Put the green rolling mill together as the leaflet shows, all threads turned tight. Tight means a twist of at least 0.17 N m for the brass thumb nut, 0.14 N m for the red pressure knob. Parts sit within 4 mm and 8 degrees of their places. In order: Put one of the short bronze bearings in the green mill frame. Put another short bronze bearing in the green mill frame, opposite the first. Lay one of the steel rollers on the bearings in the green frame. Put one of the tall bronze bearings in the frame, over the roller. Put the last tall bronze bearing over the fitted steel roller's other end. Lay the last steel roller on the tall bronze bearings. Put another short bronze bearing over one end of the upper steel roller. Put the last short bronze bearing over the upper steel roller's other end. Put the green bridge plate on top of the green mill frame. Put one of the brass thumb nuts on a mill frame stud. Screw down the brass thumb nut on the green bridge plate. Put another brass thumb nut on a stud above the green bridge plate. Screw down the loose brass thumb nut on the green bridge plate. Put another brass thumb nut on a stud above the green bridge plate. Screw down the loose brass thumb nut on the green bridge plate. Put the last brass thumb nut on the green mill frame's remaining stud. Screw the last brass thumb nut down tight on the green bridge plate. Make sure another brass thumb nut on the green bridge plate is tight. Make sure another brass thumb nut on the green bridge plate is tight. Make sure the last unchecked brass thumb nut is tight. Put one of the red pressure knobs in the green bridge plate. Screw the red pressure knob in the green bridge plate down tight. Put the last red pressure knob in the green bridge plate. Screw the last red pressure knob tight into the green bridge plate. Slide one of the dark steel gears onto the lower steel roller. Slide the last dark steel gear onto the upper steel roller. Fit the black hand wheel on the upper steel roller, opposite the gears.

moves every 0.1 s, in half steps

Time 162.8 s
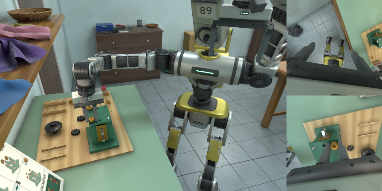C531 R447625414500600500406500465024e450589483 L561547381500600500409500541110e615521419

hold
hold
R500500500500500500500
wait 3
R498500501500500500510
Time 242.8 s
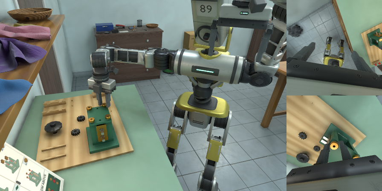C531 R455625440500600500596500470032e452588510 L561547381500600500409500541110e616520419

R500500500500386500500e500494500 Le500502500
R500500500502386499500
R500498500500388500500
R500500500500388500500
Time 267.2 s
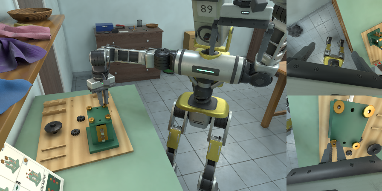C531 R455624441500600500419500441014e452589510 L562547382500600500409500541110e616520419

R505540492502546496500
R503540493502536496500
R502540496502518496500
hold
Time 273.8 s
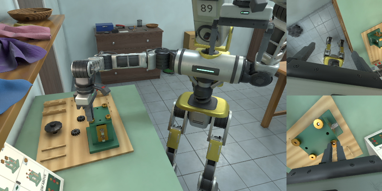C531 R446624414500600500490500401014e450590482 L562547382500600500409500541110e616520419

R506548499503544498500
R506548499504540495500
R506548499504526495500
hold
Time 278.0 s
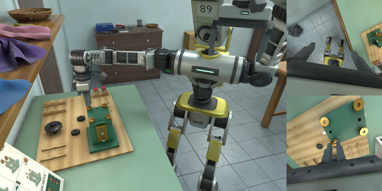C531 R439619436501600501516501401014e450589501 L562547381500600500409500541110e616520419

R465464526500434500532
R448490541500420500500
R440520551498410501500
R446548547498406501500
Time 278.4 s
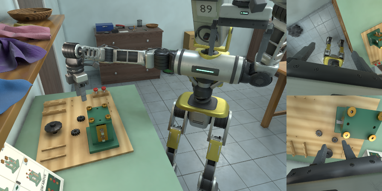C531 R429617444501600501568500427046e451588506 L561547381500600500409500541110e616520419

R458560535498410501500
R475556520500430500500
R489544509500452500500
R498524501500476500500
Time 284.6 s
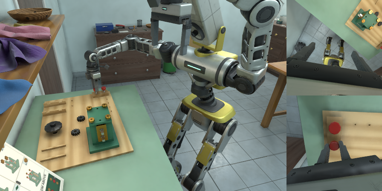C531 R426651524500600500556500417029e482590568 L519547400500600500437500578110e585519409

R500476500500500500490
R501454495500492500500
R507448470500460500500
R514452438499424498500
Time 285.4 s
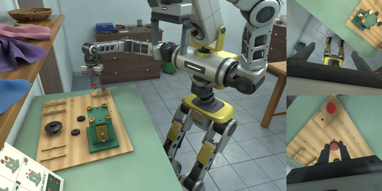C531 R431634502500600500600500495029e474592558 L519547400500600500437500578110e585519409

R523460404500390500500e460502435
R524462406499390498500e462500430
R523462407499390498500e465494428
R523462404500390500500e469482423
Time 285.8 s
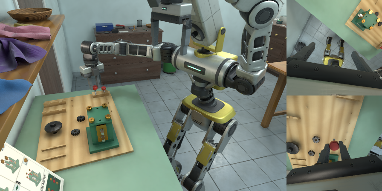C531 R436625481500600500570500572029e466591543 L519547400500600500437500578110e585520410

R525462403500390500500e475462424 Le502496499
R525464403498390501500e482450424
R523466404498390501500e488454423
R523468404500390500500e494454417
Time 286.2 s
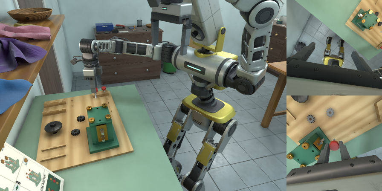C531 R441618462500600500503500600029e462582525 L519547400500600500437500578110e585520409

R522472402500390500500e499464409
R523478407498396501500
R518498430498420501500
R510514459500448500500
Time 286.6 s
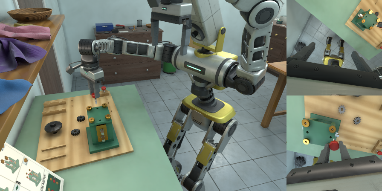C531 R446612441500600500430500572029e462577508 L519547400500600500437500578110e585520409

R503514482500474500500
R501506495
hold
hold
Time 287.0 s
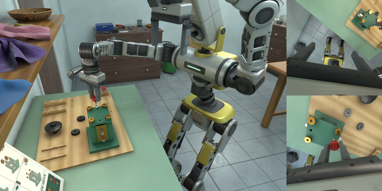C531 R447615437500600500419500559029e462578505 L519547400500600500437500578110e585520409

hold
R501502502
R504504502
R504506502
R501508502
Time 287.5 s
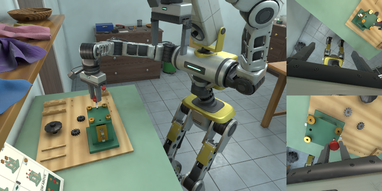C531 R448615438500600500419500559029e462578506 L519547400500600500437500578110e585520409

R500510500
R500510500
R500510500
R500510500
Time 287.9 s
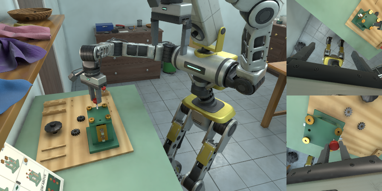C531 R448618438500600500419500559029e462579506 L519547400500600500437500578110e585520409

R500510500
R500510500
hold
hold
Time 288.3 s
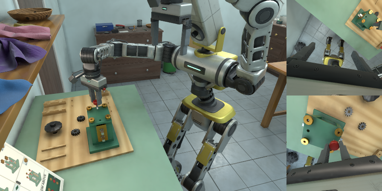C531 R448619438500600500419500559029e462580507 L519547400500600500437500578110e585520409

hold
R500500500500548500500
R500500500500598500500
R500500500500614500500
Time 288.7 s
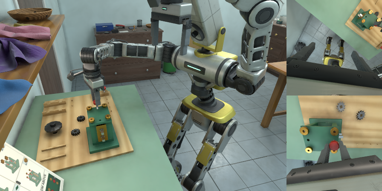C531 R448620438500600500456500590029e462580507 L519547400500600500437500578110e585520409

R500500500500616500500
R500500500500616500500
R500500500500616500500e501492502
R499500498500616500500
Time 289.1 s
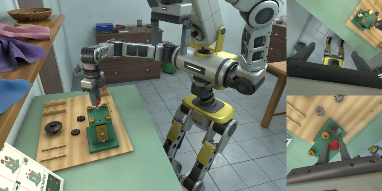C531 R448620438500600500541500591029e462579507 L519547400500600500437500578110e585520409

R499500498501616502500
R499500498501616502500
R500500500500616500500
R500500500500616500500
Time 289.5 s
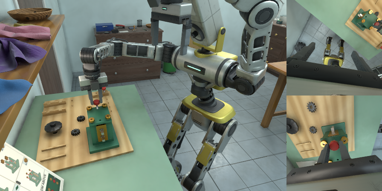C531 R448620438500600500597500525029e462579507 L519547400500600500437500578110e585520409

R500500500500616500500
R499500498500616500500
R499500498500616500500
R500500500500616500500e501490506
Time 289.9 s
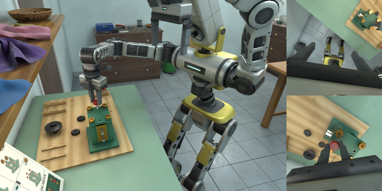C531 R448620438501600500581500441029e462579507 L519547400500600500437500578110e585520409

R500500500500616500500
R500500500501616502500
R500500500500616500500
R498500501500616500500
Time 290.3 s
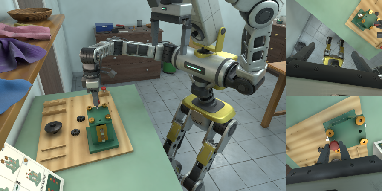C531 R448620438501600500505500400029e462577507 L519547400500600500437500578110e585520409

R500500500501616502500
R500500500501618502500
R500500500500616500500
R500500500500616500500
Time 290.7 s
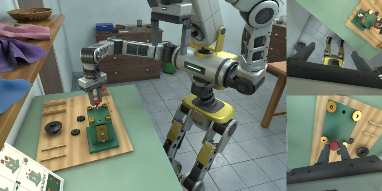C531 R448620438500600500425500433029e462577507 L519547400500600500437500578110e585520409

R500500500500608500500
R500500500500568500500
hold
hold
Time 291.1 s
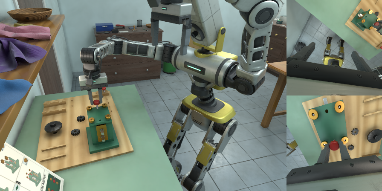C531 R448620438500600500405500469029e462576507 L519547400500600500437500578110e585520409

R500500500500500500500
R500500500500500500510
hold
hold
hold
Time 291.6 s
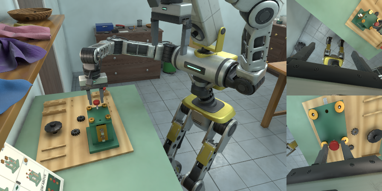C531 R448620438500600500405500469039e462576507 L519547400500600500437500578110e585520409

R500500500500494500500
R500500500500454500500e501494502
R500500500500412500500
R500500500500394500500
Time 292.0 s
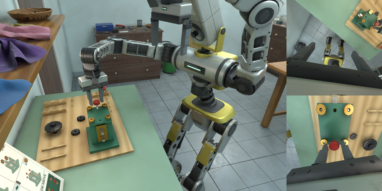C531 R448620438500600500421500439039e462576507 L519547400500600500437500578110e585520409

R500500500500392500500
R500500500500392500500
R500500500500390500500
R500500500500390500500
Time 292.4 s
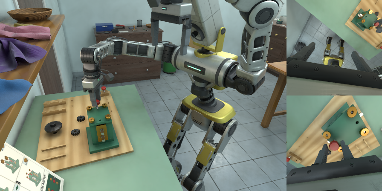C531 R448620438500600500493500400039e462577507 L519547400500600500437500578110e585520409

R500500500500390500500
R499500498500390500500
R499500498500392500500
R500500500500392500500
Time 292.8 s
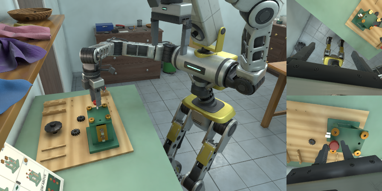C531 R447620438500600500569500428039e462578507 L519547400500600500437500578110e585520409

R501500502500390500500
R500500500500390500500
R500500500500392500500e500496500
R500500500500392500500
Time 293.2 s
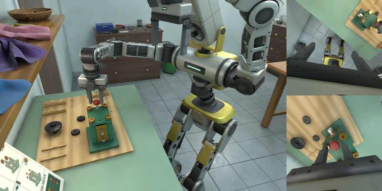C531 R448620438500600500600500503039e462579507 L519547400500600500437500578110e585520409

R500500500500390500500
R500500500500390500500
R500500500500392500500
R500500500500392500500
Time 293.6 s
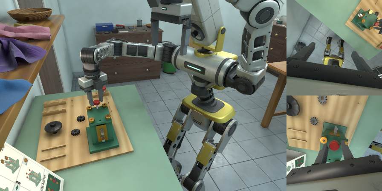C531 R448620438500600500565500576039e462579507 L519547400500600500437500578110e585519409

R500500500500390500500
R500500500500390500500
R500500500502392499500
R500500500502392499500
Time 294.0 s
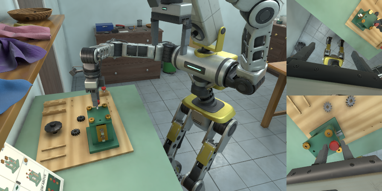C531 R448620438500600500487500599039e462580507 L519547400500600500437500578110e585519409

R500500500500398500462
R500500500500436500500
hold
hold
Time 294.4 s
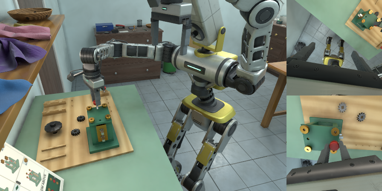C531 R448620438500600500441500581029e462581506 L519547400500600500437500578110e585519409

R500500500500508500500
R500500500500548500500
R500500500500590500500e501492502
R500500500500608500500
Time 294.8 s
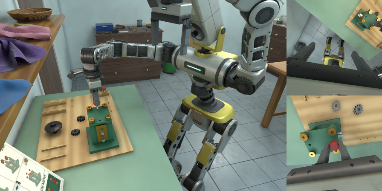C531 R448620438500600500473500596029e462580507 L519547400500600500437500578110e585520409

R500500500500612500500
R500500500500614500500
R500500500500612500500
R500500500500612500500
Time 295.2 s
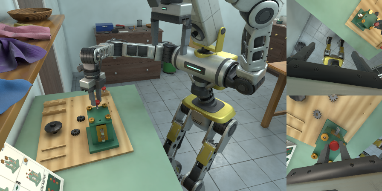C531 R448620438500600500556500583029e462580507 L519547400500600500437500578110e585520409

R500500500500612500500
R500500500500612500500
R500500500500612500500
R500500500500612500500e501490502
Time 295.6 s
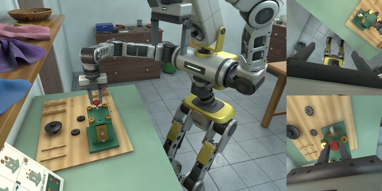C531 R448620438500600500597500523029e462579507 L519547400500600500437500578110e585520409

R500500500500614500500
R500500500500614500500
R500500500500612500500
R500500500500612500500
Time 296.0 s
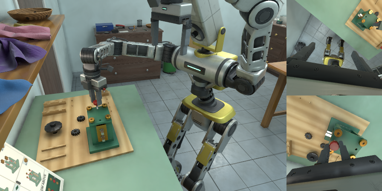C531 R448620438500600500574500432029e462578507 L519547400500600500437500578110e585520409

R500500500500612500500
R500500500500612500500
R500500500500612500500
R500500500500612500500
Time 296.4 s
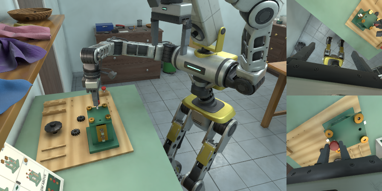C531 R448620438500600500508500400029e462578507 L519547400500600500437500578110e585520409

R500500500500612500500
R500500500500612500500e501492497
R500500500500612500500
R500500500500614500500
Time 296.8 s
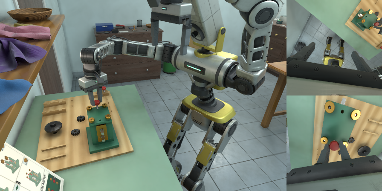C531 R448620438500600500429500429029e462576507 L519547400500600500437500578110e585520409

R500500500500606500500
R500500500500564500500
R500500500500522500500
hold
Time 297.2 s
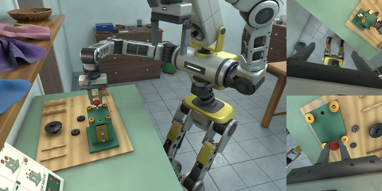C531 R448620438500600500402500483029e462576507 L519547400500600500437500578110e585520409

hold
R500500500500498500510
R500500500500500500509
R500500500500500500500
